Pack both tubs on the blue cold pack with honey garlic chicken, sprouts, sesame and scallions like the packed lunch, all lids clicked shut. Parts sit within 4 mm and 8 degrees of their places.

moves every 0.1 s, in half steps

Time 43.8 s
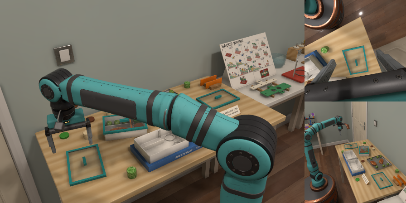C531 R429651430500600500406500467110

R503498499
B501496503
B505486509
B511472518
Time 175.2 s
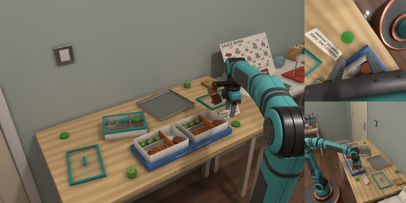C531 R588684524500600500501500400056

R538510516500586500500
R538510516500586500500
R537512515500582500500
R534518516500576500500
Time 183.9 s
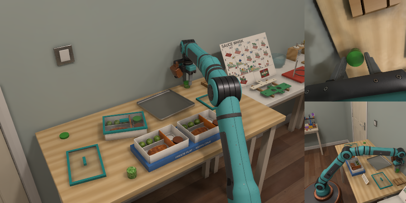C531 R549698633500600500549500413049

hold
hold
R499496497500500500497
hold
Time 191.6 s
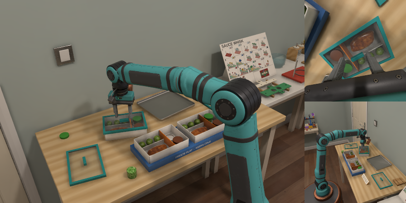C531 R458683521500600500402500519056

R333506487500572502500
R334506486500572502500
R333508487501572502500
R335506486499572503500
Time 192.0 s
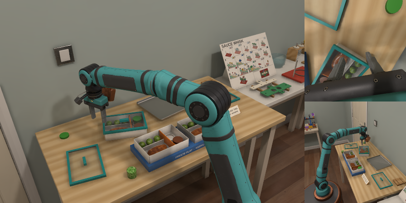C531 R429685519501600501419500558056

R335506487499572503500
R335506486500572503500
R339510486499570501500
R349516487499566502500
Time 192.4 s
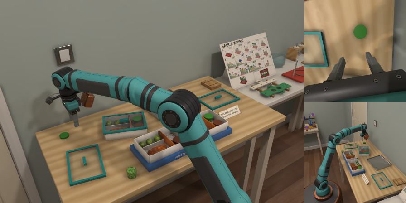C531 R400686517501600500450500587056

R387532491499550502500
R431542494499532502500
R473534497
hold
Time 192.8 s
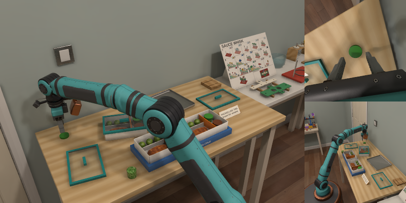C531 R387693516500600500468500595056

hold
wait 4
R504494501
hold
hold
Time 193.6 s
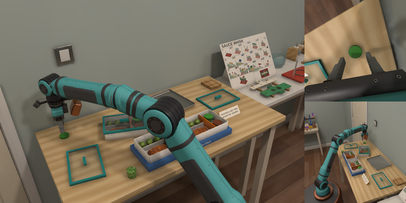C531 R388693516500600500467500595056

hold
hold
R504514499
R504532499
R504548499
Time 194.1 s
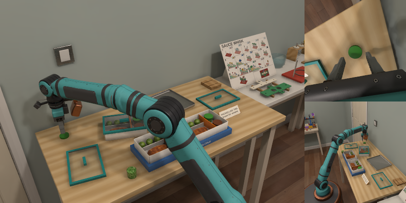C531 R388695516500600500467500595056

R503552499
R503542499
R503530499
R503514499
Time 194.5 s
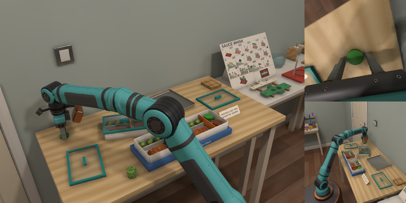C531 R388703516500600500467500595056

hold
hold
hold
R503496499500502500460
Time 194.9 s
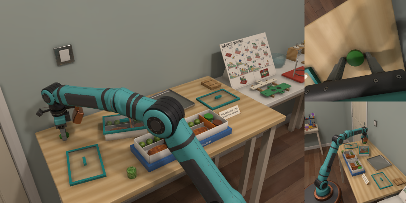C531 R388704516500600500467500595056

R502496501500502500460
R502496501500500500460
R502498501500500500490
R503498499500500500490
R503498499500500500490
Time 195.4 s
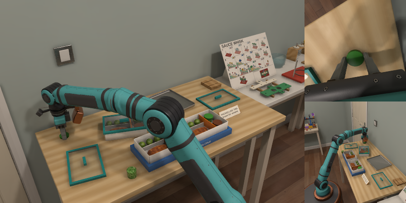C531 R388704516500600500468500595044

hold
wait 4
R508472496
R517444487
R545420467
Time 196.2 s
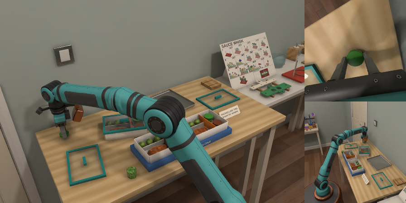C531 R389699515500600500468500595044

R575416441
R603432421
R618450409
R625472405
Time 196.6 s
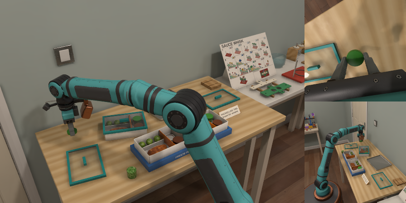C531 R406689502500600500468500595044

R626484404
R626490402
R626494401
R626496401
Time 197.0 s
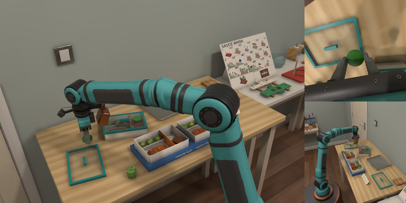C531 R427688485500600500468500595044

R626496404
R626496403
R626496401
R628498402
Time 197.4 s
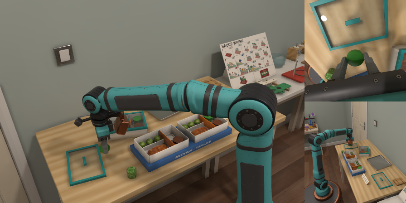C531 R448688468500600500468500595044

R626498403
R623498407
R612498411
R589504431
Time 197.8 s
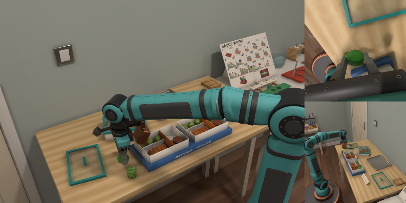C531 R469688453500600500468500595044

R560510453
R531510477
R513506492
hold
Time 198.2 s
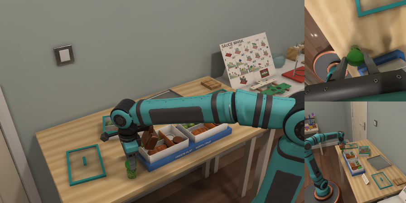C531 R474690448500600500468500595044

R503498499
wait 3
R503518499
R503538499
R503552499
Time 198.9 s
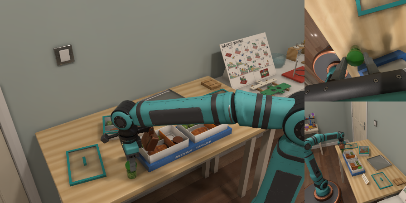C531 R475692448500600500468500595044

R502548501
R503540499
R503532499
R502530501502500501500
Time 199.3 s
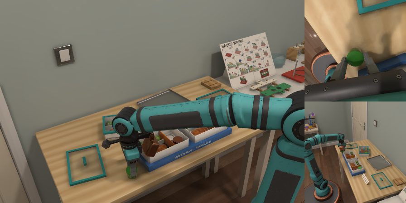C531 R475698448500600500468500595044

hold
hold
hold
R502512501
R502500501
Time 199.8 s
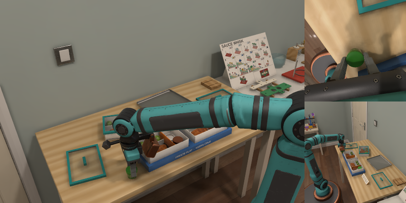C531 R475699448499600500468499595044

R502498501
R501498498500500500510
R501494498500500500504
R501490498
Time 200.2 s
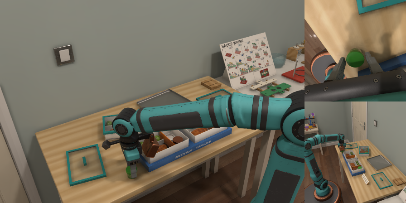C531 R475699448500600500468500595049

hold
hold
hold
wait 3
R503498499500500500497
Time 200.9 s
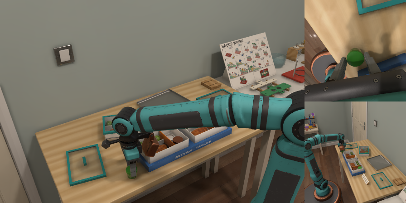C531 R474698448500600500468500595048

hold
R503498499500500500497
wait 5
R501498498
hold
hold
R503470499
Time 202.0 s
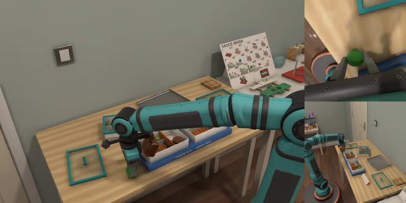C531 R474698448500600500468500595045

R504438501
R514398515500504500500
R530382536500510500500
R557398570500520500500
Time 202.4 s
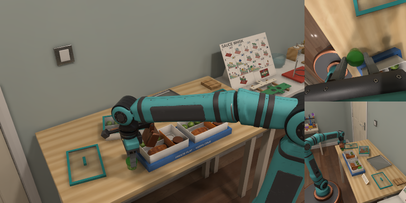C531 R476684450500600500470500595045

R580430597500530500500
R597466619500536500500
R603486627500538500500
R605496630502538500500
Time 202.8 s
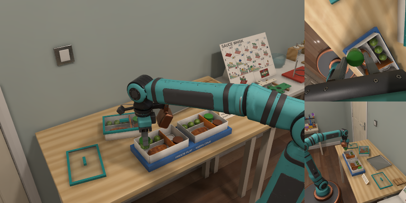C531 R490675469499600500488500599045

R605500630502538498500
R604502627502538498500
R597502619502536498500
R578508594502528498500
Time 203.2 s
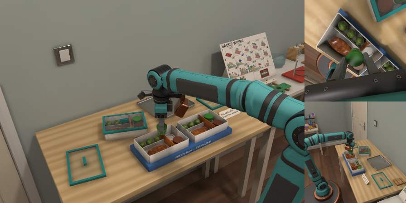C531 R508675490499600500510500599045

R555514567502520498500
R529514534
R513508514
R504502501502502500500
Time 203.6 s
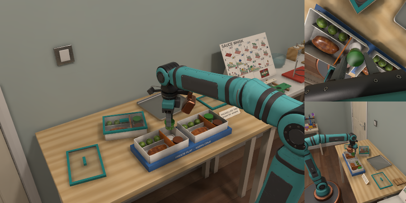C531 R515677499500600500519500598045

hold
hold
R498522500
R498548500
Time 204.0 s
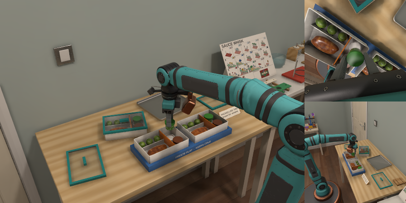C531 R515678499500600501519499598045

R498570500
R500570498
R502554498
R502536498
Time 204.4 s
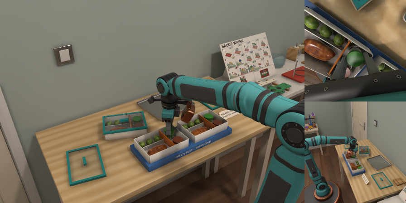C531 R514690499500600501519499598045

hold
hold
R502500498
hold
hold
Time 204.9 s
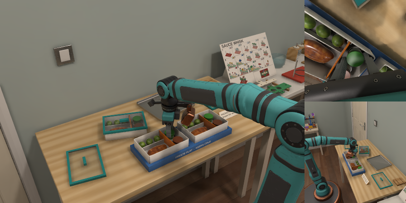C531 R514692499500600501519499598045

R500498498500500500503
hold
hold
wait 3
R502470498
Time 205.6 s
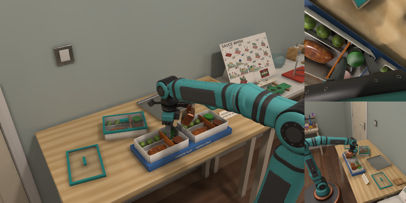C531 R514692499500600501519499598048

R499446496500498500500
R486432492500490502500
R467444486500478500480
R435468477500456500500
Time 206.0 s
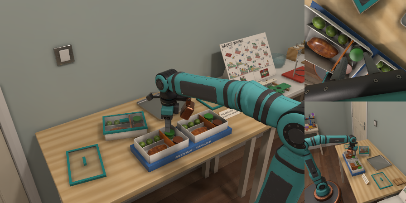C531 R512683498499600501515499599033

R408488467500438500500
R388500459500424500500
R381504453500420500500
R377504453500418500500
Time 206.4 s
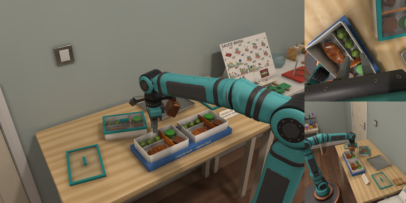C531 R495682492500600501475499597028

R376504453499418502500
R377504453499418502500
R376504455499418502500
R376506453500416500500
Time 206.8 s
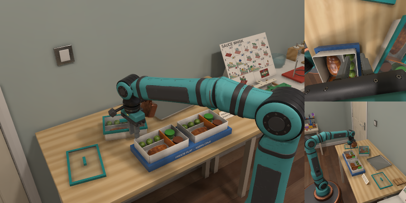C531 R474683485500600500432500573028

R377506454500416500500
R376504452500416500500
R378504455498418501500
R376504455498418501500
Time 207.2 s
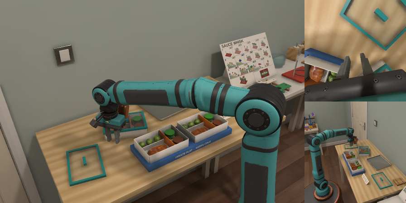C531 R452684477501600501405501532028

R378506456499418503500
R379508457500420502500
R388516459500424502500
R413530468500442502500
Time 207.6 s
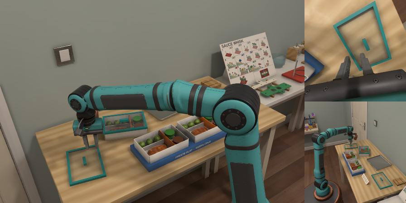C531 R431686469500600501401501485028

R445542479500462502500
R475534492500482502500
R493516496
hold
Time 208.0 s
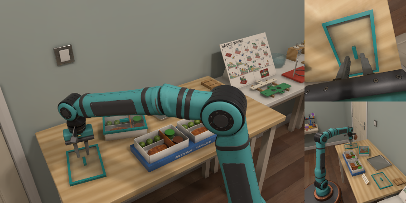C531 R423692467500600500405500468028

hold
R503526499
R504552499498500499500
R504560499
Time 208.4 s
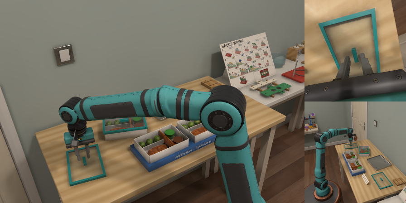C531 R424697466500600500405500468028

R502540501
R503516499
hold
hold
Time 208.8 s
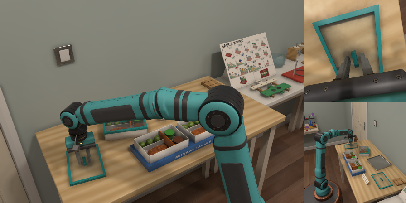C531 R424701466500600499405500468028

hold
R502498501500500500472
hold
hold
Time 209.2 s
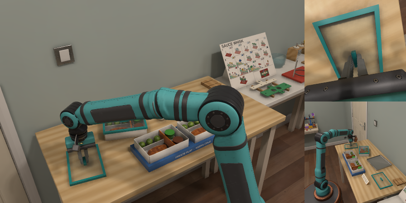C531 R424701467500600499405500468011

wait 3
R506468500500502500500
R516438501500506500500
R546404507500520500500
R579392516500536500500
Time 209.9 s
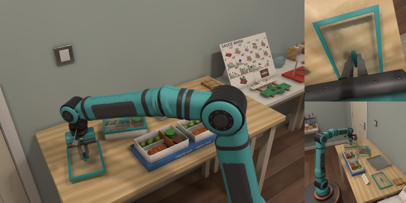C531 R426694467500600499404500471011

R616402525500554500500
R637420531500564500500
R651444531500572500500
R657460532500574500500
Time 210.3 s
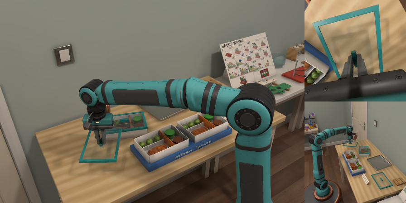C531 R447679472499600499400500506011

R662474533500576500500
R662482535502576498500
R663488536501576498500
R663492536501576497500
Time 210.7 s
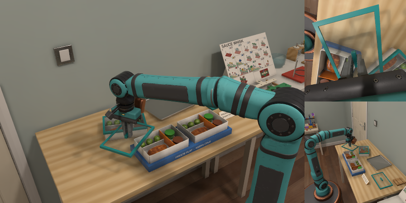C531 R474676477499600499413500549011

R659496534500576500500
R650500530500570500500
R616508524501556499500
R582514516500538497500
